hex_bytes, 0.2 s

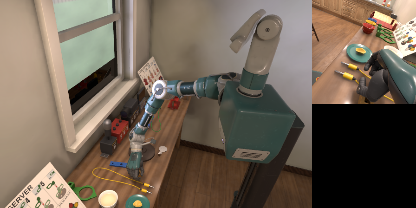R -26 962 798, 28 92 -29, -31 -20 -93, 8, tips 17 30 106, 18 63 107, 6 43 74, -10 40 66, -21 39 60. Base. Camera 1006, 3 52 85, 100 -6 0

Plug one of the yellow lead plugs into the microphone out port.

8077FC837800800800EB4800800800800800800800800800800800800800800800800800800
